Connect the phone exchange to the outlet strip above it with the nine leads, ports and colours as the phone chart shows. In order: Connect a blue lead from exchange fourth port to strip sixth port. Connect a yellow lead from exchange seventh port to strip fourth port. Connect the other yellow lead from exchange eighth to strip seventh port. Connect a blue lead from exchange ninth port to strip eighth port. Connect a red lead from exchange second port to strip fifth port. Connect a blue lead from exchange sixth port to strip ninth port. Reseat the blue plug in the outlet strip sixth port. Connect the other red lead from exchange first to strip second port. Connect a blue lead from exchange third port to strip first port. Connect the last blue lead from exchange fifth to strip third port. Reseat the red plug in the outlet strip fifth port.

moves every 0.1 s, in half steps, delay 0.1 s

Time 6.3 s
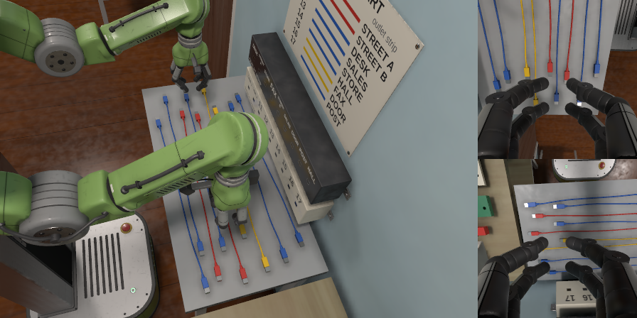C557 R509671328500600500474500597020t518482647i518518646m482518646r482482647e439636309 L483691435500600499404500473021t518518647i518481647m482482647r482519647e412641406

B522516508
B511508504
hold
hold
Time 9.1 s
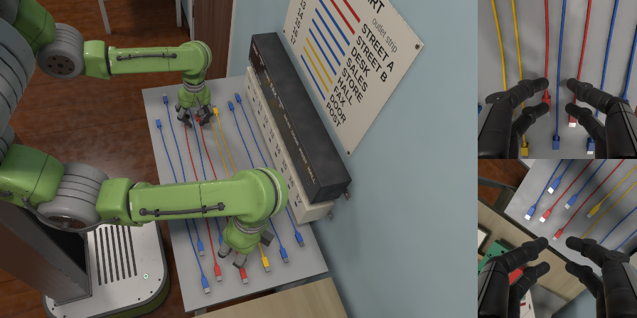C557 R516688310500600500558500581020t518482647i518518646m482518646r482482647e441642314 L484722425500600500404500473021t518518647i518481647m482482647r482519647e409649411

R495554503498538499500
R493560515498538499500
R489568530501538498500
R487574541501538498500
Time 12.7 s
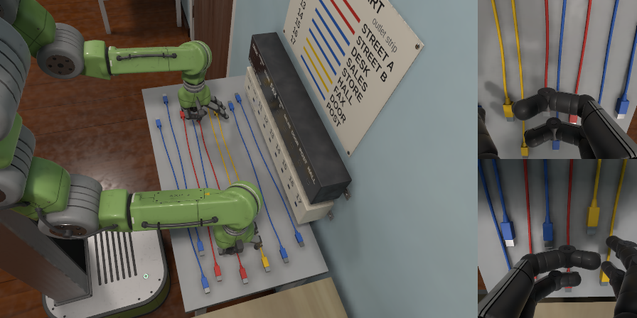C557 R513722323500600500596500528029t518529605i518574643m482573644r482520622e437653315 L484722425500600500404500473058t518474596i518401632m482402632r482478599e409649411

Rt500499495i500509496m500509497r500501494
R500500500i500508497m500507497r500501494 L500500500
R509508505i500507497m500507497r500501494 L511508506
R522516510t500499498i500506498m500507497r500501494 L522516510
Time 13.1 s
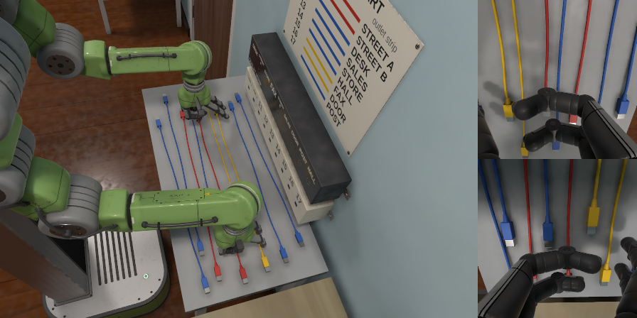C557 R513722323500600500596500528041t518528601i518585639m482584640r482522616e437653315 L484722425500600500404500473058t518475596i518401632m482401632r482478597e409649411

R536524513t500499497i500506497r500501494 L536524513498498499500
R540528514t500499497i500506497m500505498r500500494 L541528516
R540522514t500499497i500506496m500505497r500500494 L541524516
R538514513t500499498i500506496m500505497r500500494 L540514512
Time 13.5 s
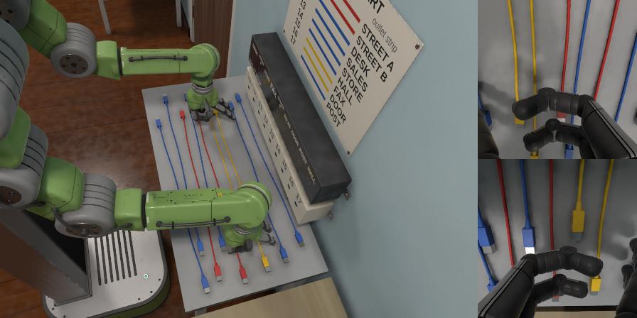C557 R520727325500600500596500528050t518527597i518593636m482591637r482523608e444653316 L491727428500600499404500472058t518475596i518401632m482401632r482478597e417649412

R531508510m500506496r500499494 L531506510
R522502508t500499499r500499494 L522504508
R510500503r500499495 L510500503
hold
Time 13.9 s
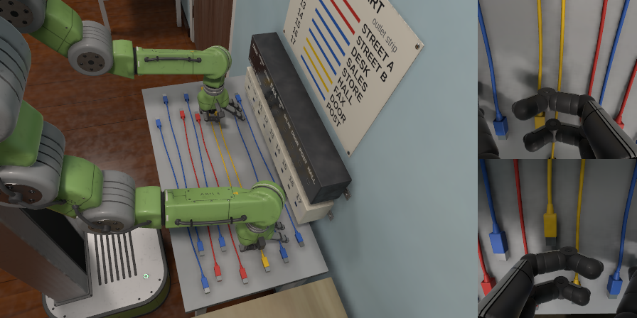C557 R527730328500600500596500528057t518526595i518599632m482598633r482522601e452652318 L499730430500600499404500472058t518475596i518401632m482401632r482478597e425649414

hold
Rr500500499
L500500500
R497506500 L497506500
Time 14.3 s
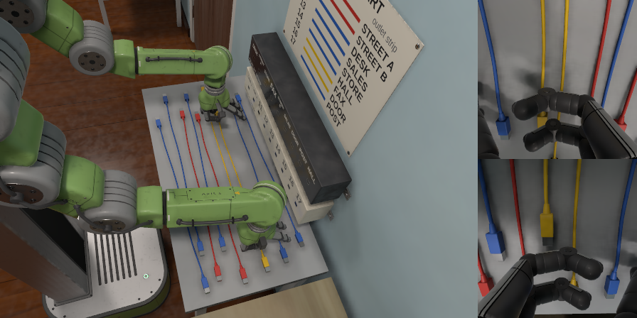C557 R528730328500600500596500528057t518525595i518599632m482599632r482522598e452652318 L499730430500600500404500472058t518475596i518401632m482401632r482478597e426649414

R497512500 L497512500
R494514501 L496514499
R493510499500498500500 L493512499503502500500
R487506497 L485506496
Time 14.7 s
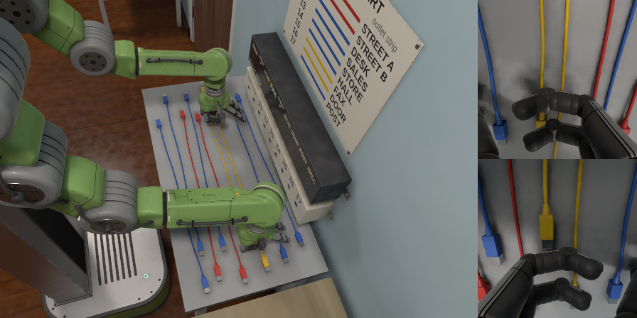C557 R528732328500600500596500528057t518525595i518599632m482599632r482522597e453652318 L499732430500600499404500472058t518475596i518401632m482401632r482478597e426649414

R479500494 L478500492500500500500
R466498491 L465498489i500501501
R460494488i500499501 L458496489i500502501
R472482493 L469484493
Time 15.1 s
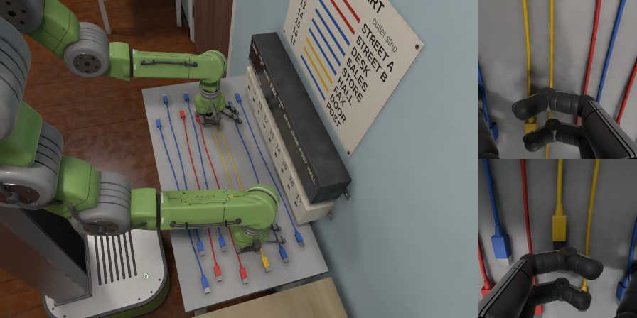C557 R523733327500600500596500528058t518525595i518600631m482599631r482522597e448653317 L495733429500600500404500472058t518475596i518400632m482401631r482478597e421650413

R487470497 L485472496i500501500
R496466499 L497464497i500499499
R498466499 L497466497
R498478499 L497478500
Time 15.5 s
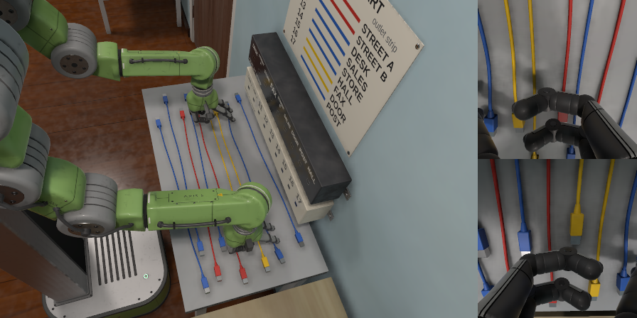C557 R520728326501600500596499529057t518525595i518599632m482599632r482522597e444653316 L490728428500600500404500472056t518475596i518402632m482401632r482478597e416650412

Li500499500
L497498500
hold
Rt500497515i500472514m500472515r500492522 L500498500t500504514i500529515m500528515r500508522
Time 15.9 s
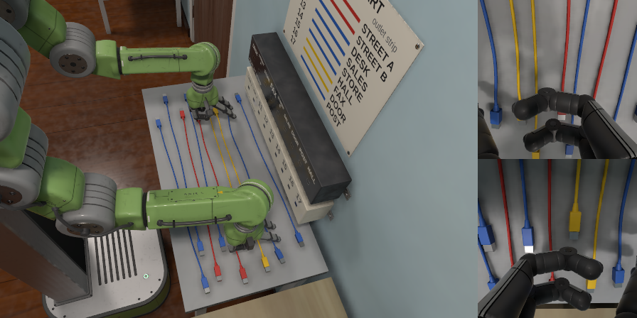C557 R520725325500600500596500529057t518525595i518599632m482599632r482522597e443653316 L490725428500600500404500472058t518475596i518400631m482401632r482478597e416649412

R507498501t500475543i500467514m500466515r500460549 L505498504t500525542i500534515m500534515r500540549
R516496500t500456549i500467511m500467512 L514496509t500544548i500533511m500533512
R523494500i500481504m500480504 L520496514i500518503m500520504
R528494500500502500500t500446515i500486501m500486501 L524494515t500558515i500513501m500514501
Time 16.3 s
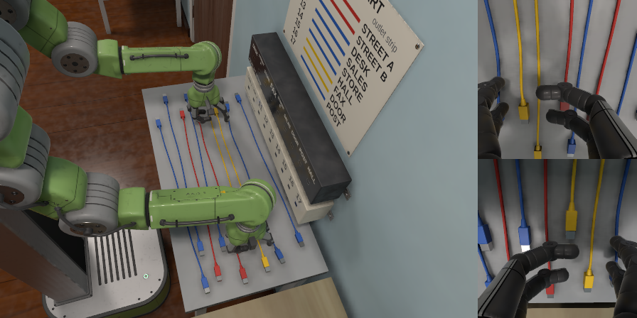C557 R521725326500600500596500529047t518506633i518569646m482569646r482497639e445653316 L492725428500600500404500472047t518494633i518431646m482431646r482504639e417649412

R531494500t500453503i500487500m500488500 L526494516t500547503i500513500m500513500
R531494500t500464499i500489500m500489500 L526494516t500535499i500512500m500512500
R530494501t500489497i500488500m500489500 L526494516t500509497i500511500m500512500
R530494501t500507498i500488500m500488500 L525494517t500492499i500512500m500512500
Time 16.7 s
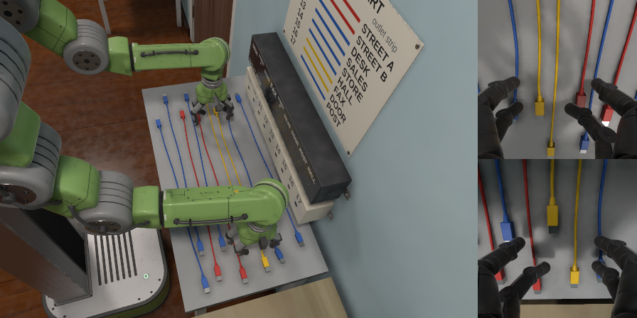C557 R529724326500600500596500528090t518445647i518551647m482552647r482482646e453651317 L498724432500600500404500472091t518556647i518448647m482449646r482518646e425647415

R530494501t500515499i500488500m500488500 L525494517t500485500i500512500m500512500
R530494501t500515500i500488500m500488500 L526494516t500485500i500512500m500512500
R528494500t500513500i500488500m500488500 L526492516t500488500i500512500m500512500
R531492500t500512500i500488500m500488500 L526492516t500488500i500512500m500512500
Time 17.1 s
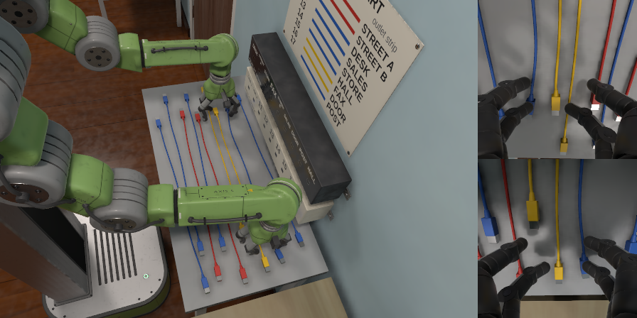C557 R535723326500600500596500528065t518458646i518539647m482540647r482482646e458650318 L503723435500600500404500472066t518542647i518460647m482461647r482518646e429646416

R531492500t500512500i500488500m500488500 L526494516t500488500i500512500m500512500
R528494500t500512500i500488500m500488500 L524494515t500488500i500512500m500512500
R523496500t500512500i500493500m500489500 L520494514t500487500i500511500m500507500
R517494501t500505500i500495500m500495500 L515496510t500494500i500505500m500505500
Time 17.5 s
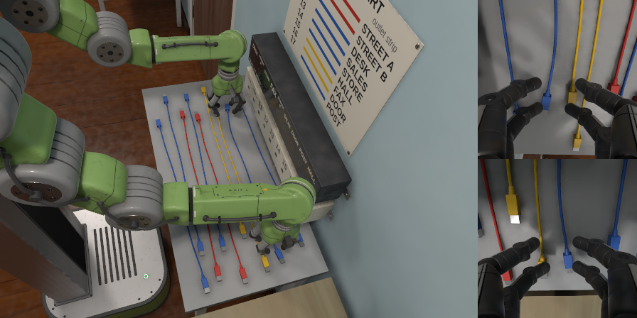C557 R541722326500600500596500528036t518473647i518525647m482526647r482482646e465648318 L509722439500600500404500472037t518527647i518474647m482475647r482518646e436644418

Rt500505500i500496500m500496500 L506496505t500495500i500504500m500504500
R500496500t500504499i500491498m500492498r500507498 Lt500495498i500508498m500509498r500493498
R498498499t500502500i500498500m500498500r500499500 Lt500498500i500502500m500502500r500500501
Lr500501501
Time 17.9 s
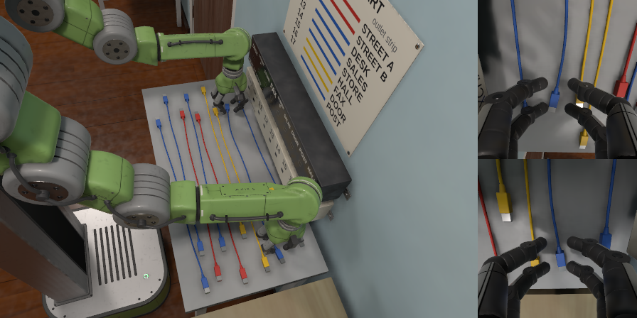C557 R544721326500600500596500528021t518481646i518519646m482519647r482483646e468647318 L511721440500600500404500472021t518519647i518481647m482482646r482517646e438643419

hold
L500500500r500502500
hold
hold
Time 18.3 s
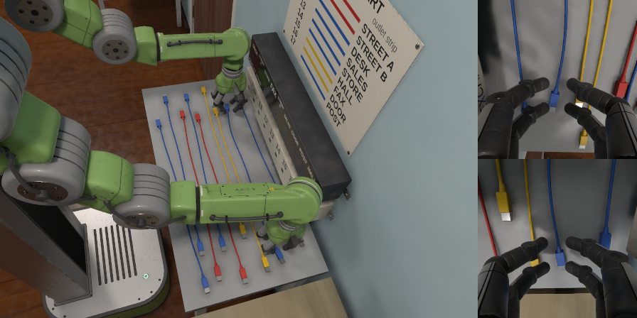C557 R544721326500600500596500528021t518481646i518518647m482518647r482482646e468647318 L511722440500600500404500472020t518519647i518482647m482482647r482518647e438643419

hold
hold
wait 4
R499506502501492498500 L497504500500508497500
R500514500501486496500 L497512500501518496500
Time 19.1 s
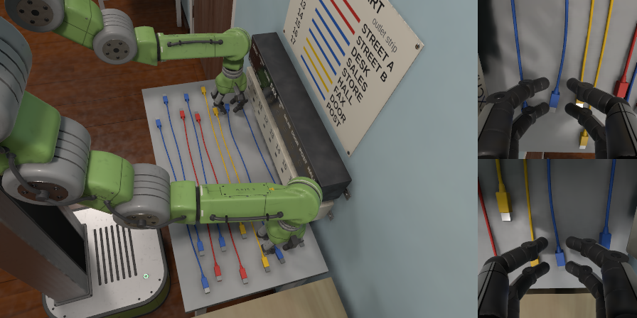C557 R544722326500600500596500528021t518481646i518518647m482518647r482481646e468647318 L511722440500600500404500473020t518519647i518482647m482482647r482518646e438644419

R498520499501484493500 L496518502502522494500
R498522499502486494500 L499520502502520494500
R498522499501492496500 L497522500501512496500
R500518500 L499520502
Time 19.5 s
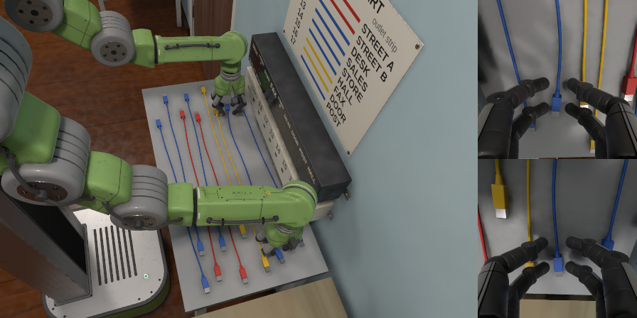C557 R544726326503600501593497538021t518481646i518518647m482518647r482481646e467648318 L511725440503600501401504486020t518519647i518482647m482482647r482518646e436645419

R497516500 L497518500
R500510500 L498512499
L498506499
hold
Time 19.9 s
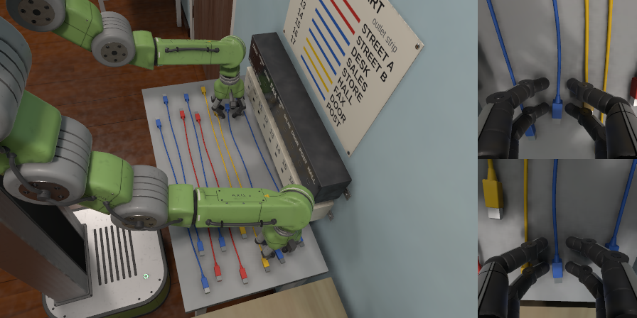C557 R545728326504600501592496539021t518481646i518518647m482518647r482481646e467648318 L511728440504600501401505488020t518518647i518482647m482482647r482518646e437645419

R497508500
Rt500500501r500500501
Rt500502501i500497500m500497500r500502501 Lt500498500i500503500m500503500r500498500
Rt500504501i500495500m500495500r500504501 Lt500495500i500505500m500505500r500496500
Rt500505500m500495500r500505500 Li500505500
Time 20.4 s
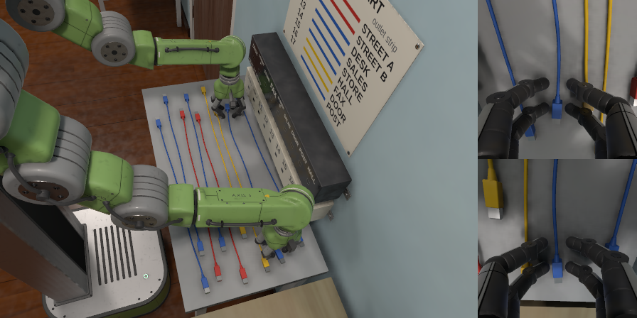C557 R544728326504600501592496539020t518481646i518518647m482518647r482482646e468647318 L511728440504600501401504488020t518518646i518482647m482482647r482518646e437645419

R497508500500500500500t500506500i500495500m500495500r500506500 Lt500496500i500505500m500505500r500496500
Rt500505500i500495500m500495500r500506500 Lt500496500i500505500m500505500r500496500
Rt500505500i500495500m500499500r500501500 Lt500496500i500505500m500505500r500499500
Rt500505500i500495500 Lt500496501i500505500m500500499r500501501
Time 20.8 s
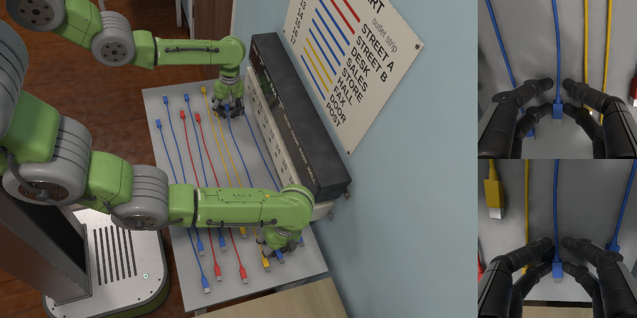C557 R544728326504600501592496539009t518487647i518512647m482513647r482486647e468647318 L511729440504600501401504488009t518513646i518488647m482487647r482515646e437645419

Rt500505500i500495500 Lt500496500i500505500m500499499r500501500
Rt500505500i500495500 Lt500496500i500505500
Rt500505500i500494500 Lt500495500i500506500
Rt500506500i500493499 Lt500495500i500507499
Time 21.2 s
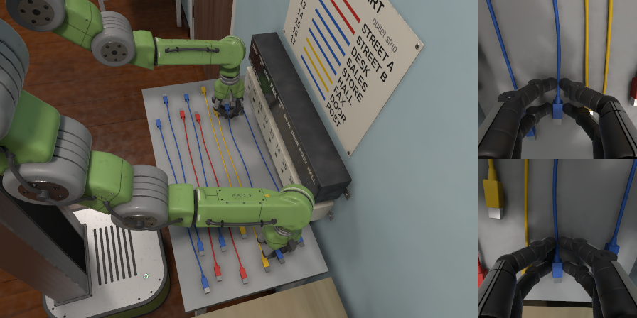C557 R544728326504600501592496539000t518492647i518508648m482514647r482485647e468648318 L511728440505600501401505488000t518509647i518493647m482486646r482516646e437645419

Rt500507499i500492499 Lt500494499i500507499
Rt500509496i500488494m500489496r500510496 Lt500492496i500513494m500509497r500491497
Rt500521488i500470482m500471485r500528486 Lt500479488i500530482m500526487r500473487
Rt500532478i500456466m500458471r500541473 Lt500468479i500543466m500539474r500460474
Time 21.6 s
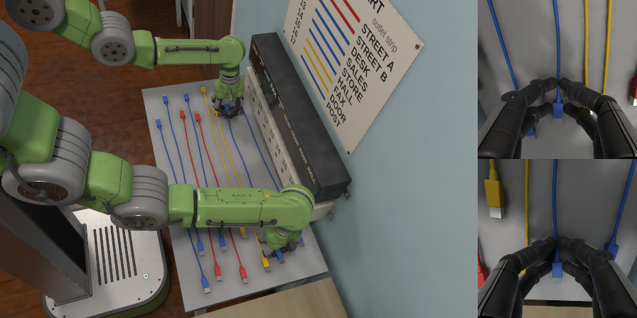C557 R544728326504600502592496539000t518492648i518507648m482512647r482486646e468647318 L511728440505600501401505488000t518509648i518494648m482488646r482514646e437645419

Rt500535476i500454462m500455467r500544469 Lt500465477i500546462m500542470r500457471
Ri500457464 Lt500468478i500543464
Rt500531479m500457468 Li500542465m500541471r500459472
hold
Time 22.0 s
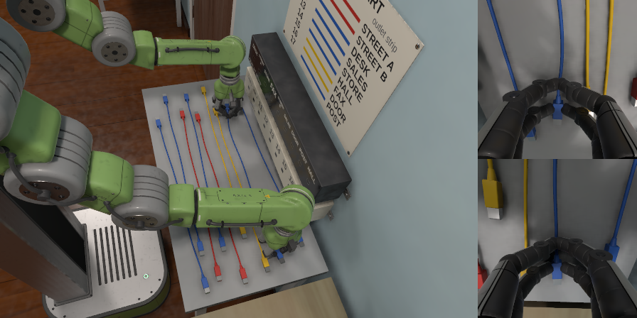C557 R545729326504600501592496539000t518496646i518503646m482510646r482487646e467648318 L511729441505600501401505488000t519505646i518497646m482490645r482513645e437645419

hold
hold
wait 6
R497490500 L497488497
R495470503500498500500 L495470496500502500500
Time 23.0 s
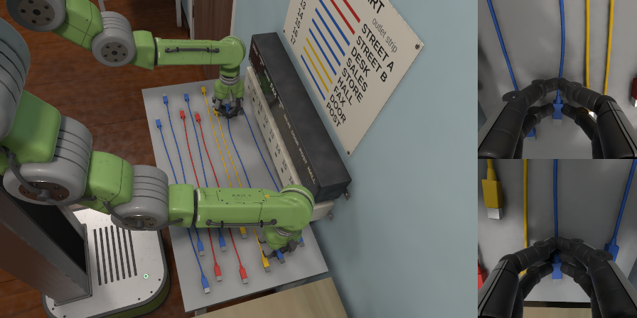C557 R544728326504600501592496539000t518495646i518504647m482510646r482487646e467648318 L511729440505600501401505488000t519505646i518497646m482490645r482513645e437645419

R488444508500492500500 L492446494500506500500
R476428514500486500500 L484432487502514501500
R466432526497476500500 L480438481502524501500
R459444534497466500500 L476456478500532503500
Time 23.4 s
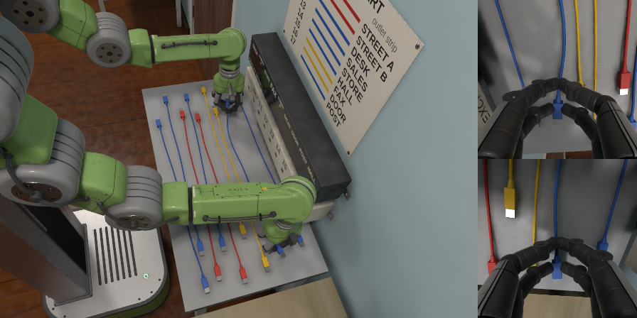C557 R542719328504600502590496543000t518495646i518504647m482510646r482487646e463648318 L510719439505600501400505493000t519506646i518497646m482490645r482513645e433645418

R463458539499462502500 L479478478500536503500
R470466543499462502500 L486490479500536503500
R478470546497462503500 L488496480500536503500
R484472549497464503500 L488496480500536503500
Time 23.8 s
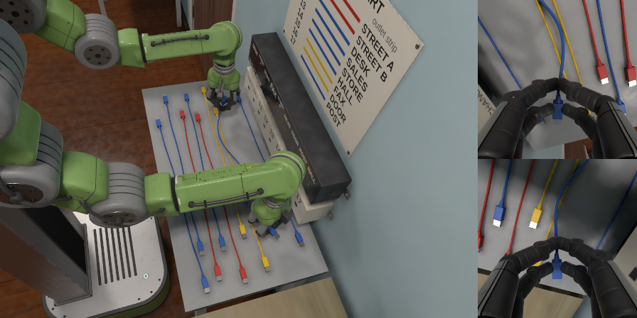C557 R534708337504600501574496568000t518495646i518504647m482510646r482487646e456648320 L506713434504600501402503520000t519506646i518497646m482490645r482513645e428645415

R489468548499464502500 L486496479500536503500
R491464549499462502500 L484494479500536500500
R494462552500462503500 L482490481500536500500
R497460552500464503500 L482488481500536503500
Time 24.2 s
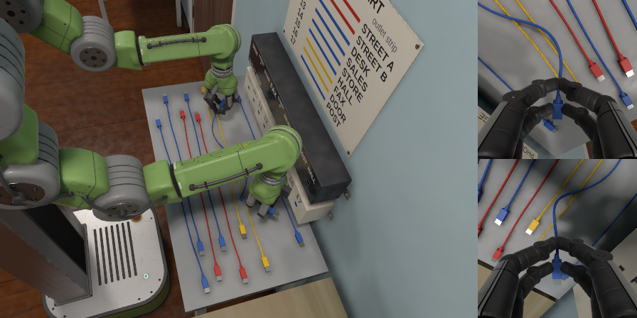C557 R532702347503600500553498585000t518495646i518504647m482510646r482487646e458646324 L503712430503600500411502545000t519506646i518497646m482490645r482513645e425646414

R495458550499464502500 L488486480500536503500
R494456549500462500500 L491486482500534503500
R488456547502462501500 L493484484499532502500
R485454544500462503500 L496482486499532502500
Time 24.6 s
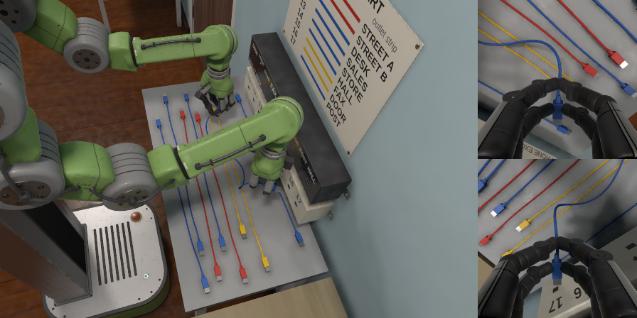C557 R531693358502600501528499596000t518495646i518504647m482510646r482487646e460642328 L501709426501600500425501567000t519506646i518497646m482490645r482513645e424646413

R480454543499464502500 L496482486499532502500
R478454544499464502500 L497482487502530501500
R476454542500464500500 L497482487500530500500
R479456542500462500500 L497482487499530502500
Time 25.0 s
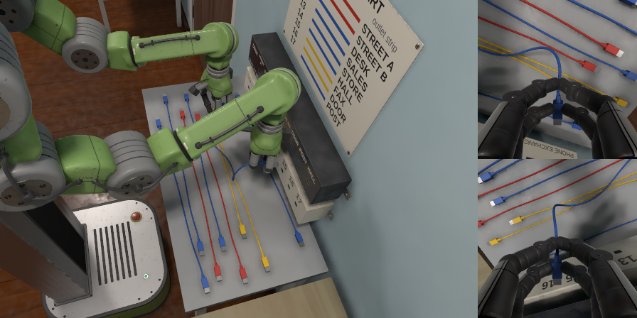C557 R527683367501600500501500600000t518495646i518504647m482510646r482487646e461638331 L501705423501600500443500582000t519506646i518497646m482490645r482513645e424645412

R489458542500464503500 L499482489499530502500
R504460542500466503500 L499482489499530502500
R516470534500476500500 L499486492500522500500
R522482523500488500500 L499492494500512500500
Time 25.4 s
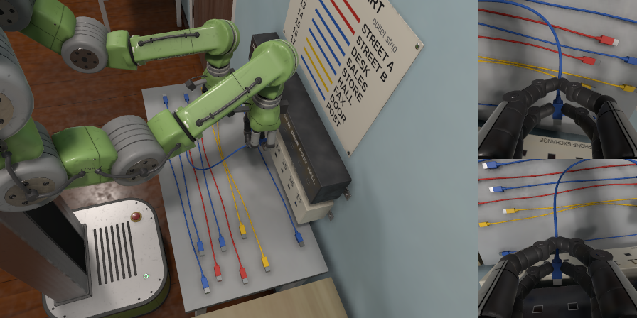C557 R526676375500600500478500598000t518495646i518504647m482510646r482487646e463633335 L500702421500600499460501591000t519506646i518497646m482490645r482513645e424645412

R515492510 L500496497500506500500
hold
hold
hold
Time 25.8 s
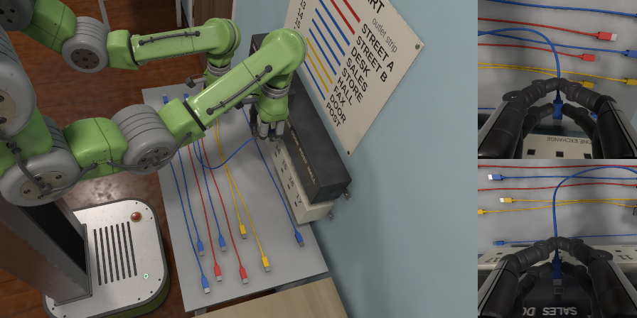C557 R529674379499600500473500596000t518495646i518504647m482510646r482487646e467631338 L501701421500600499466500594000t518505646i518497647m482490645r482513645e424645412

hold
hold
hold
Rt500531478
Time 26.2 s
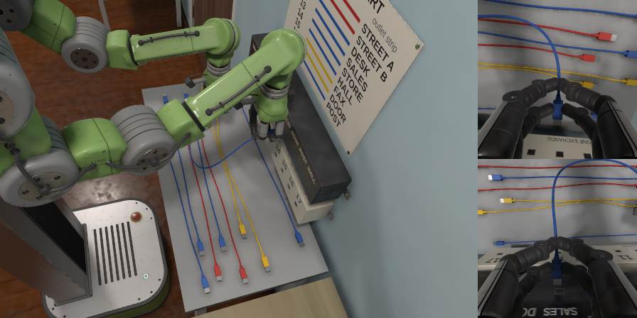C557 R529673379500600500473500596000t518495646i518504647m482510646r482487646e467631338 L501701420500600499465500594000t518505646i518497647m482490645r482513645e424645412

R502498501
R505498504
R507498503
R507498503
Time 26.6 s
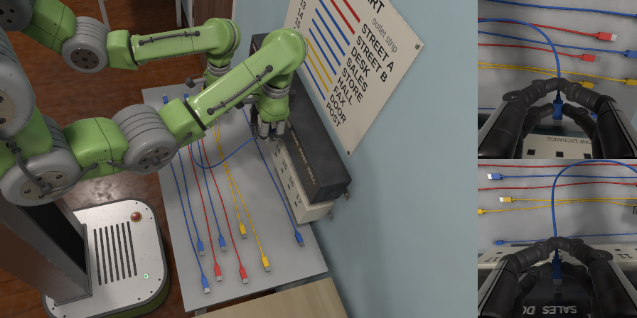C557 R530673379500600500473500596000t518495646i518504647m482510646r482487646e468631338 L501701420500600499465500594000t518505646i518497647m482490645r482513645e424645412

R510496503
R509498502
R506498499
R504496501
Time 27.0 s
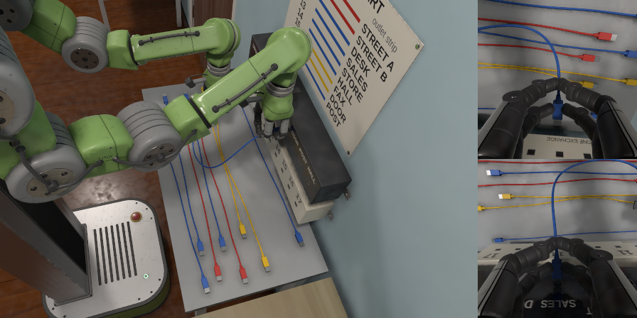C557 R532673380500600500473500596000t518495646i518504647m482510646r482487646e469630339 L501701421500600499465500594000t518505646i518496647m482490645r482513645e424645412

R507494501
R510494500
R512496502
R513496503
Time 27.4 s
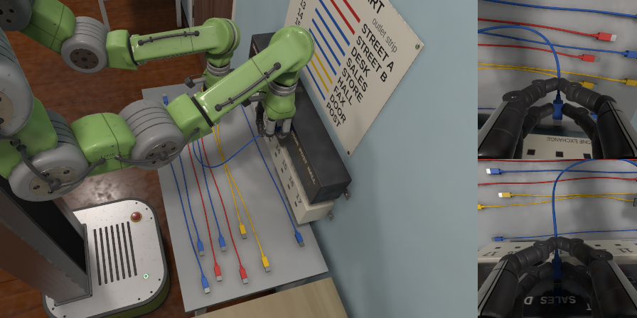C557 R533673380499600500473500596000t518495646i518504647m482511646r482488646e471629340 L500701420500600499465500594000t518505646i518497647m482490645r482513645e424645412

R512496502
R512496502
R514496501
R514496501
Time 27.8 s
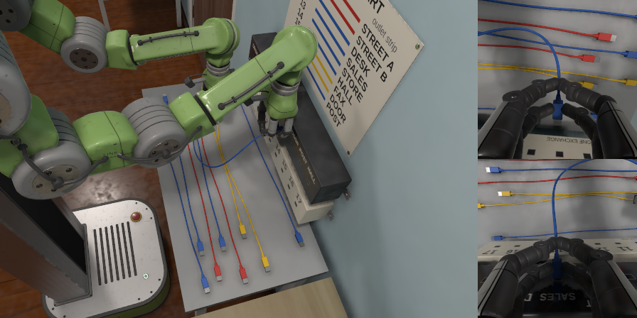C557 R534673381499600500473500596000t518495646i518504647m482510646r482488646e472628341 L500701420500600499465500594000t518505646i518497647m482490645r482513645e424645412

R514498501
R512498502
R512496502
R514496501
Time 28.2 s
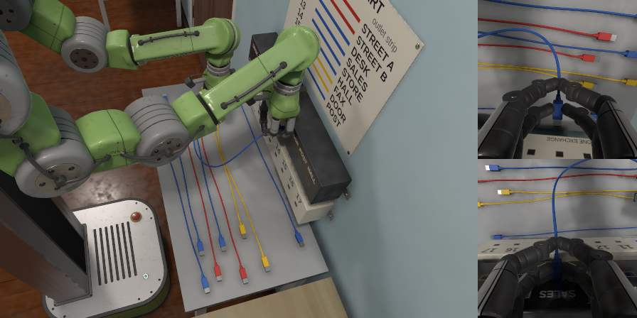C557 R535673381499600500473500596000t518495646i518504647m482510646r482488646e473628341 L500701420500600499465500594000t518505646i518497647m482490645r482513645e424645412

R516496503
R519498502
R520498504
R503500500500500500500
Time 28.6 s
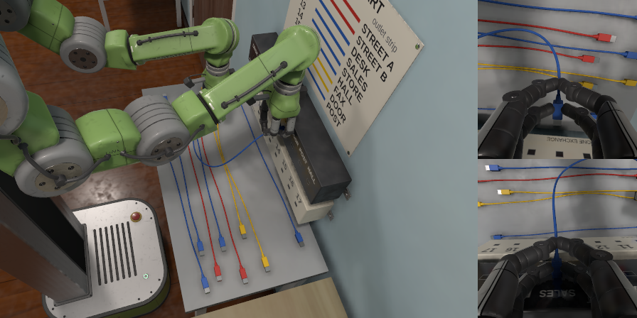C557 R536673381499600500473500596000t518495646i518504647m482510646r482488646e474628341 L500701420500600500465500594000t518505646i518497647m482490645r482513645e424645412

hold
hold
R503498500
hold
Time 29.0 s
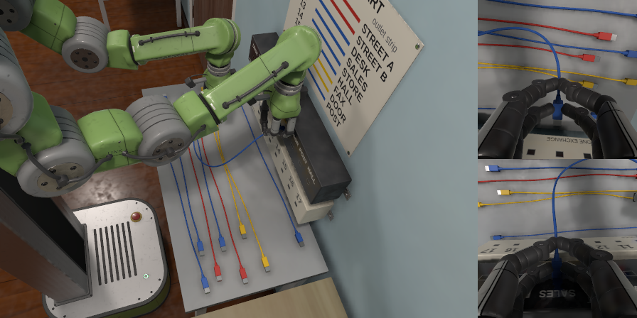C557 R536673381498600500473500596000t518495646i518504647m482510646r482487646e473628341 L501701421500600499465500594000t518505646i518497647m482490645r482513645e424645412

hold
R501496498501500496500
R497496497
R494496498
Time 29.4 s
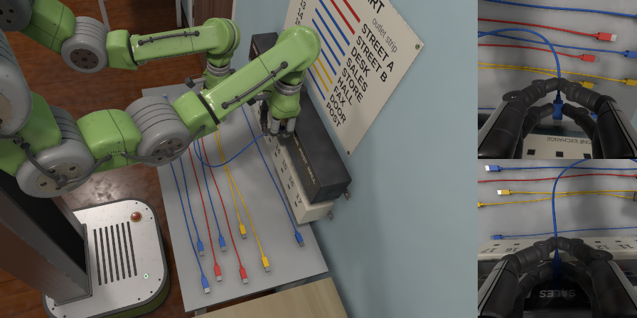C557 R536673381499600500473500596000t518495646i518504647m482510646r482488646e473628341 L500701420500600499465500594000t518505646i518496647m482490645r482513645e424645412

R493496497
hold
hold
hold
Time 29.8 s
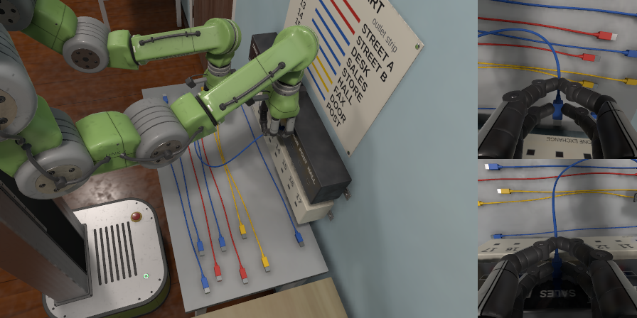C557 R535673381500600500473500596000t518495646i518504647m482511646r482488646e472629340 L501701421500600499465500594000t518505646i518496647m482490645r482513645e424645412

hold
R494498498
R494498498500500500500
hold
hold
